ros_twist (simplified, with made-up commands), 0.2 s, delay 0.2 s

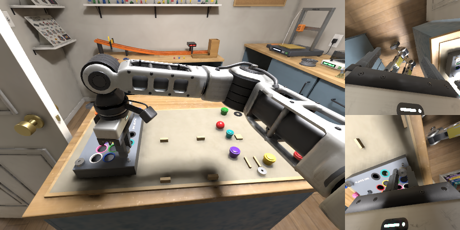R 415 3 111, 0 0 -100, -92 39 0, 22. L 250 360 195, 0 0 -100, 71 -70 0, 110. Base. Camera 122 -29 418, 76 -27 -59, -34 -94 0

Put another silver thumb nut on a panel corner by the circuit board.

right_twist: {linear: {x: -0.004, y: -0.003, z: -0.057}, angular: {x: 0.00, y: 0.00, z: 0.00}}
right_gripper: {position: 0.016}
left_twist: {linear: {x: 0.000, y: 0.000, z: 0.000}, angular: {x: 0.00, y: 0.00, z: 0.00}}
left_gripper: {position: 0.110}
cmd_vel: {linear: {x: 0.000, y: 0.000}, angular: {z: 0.00}}
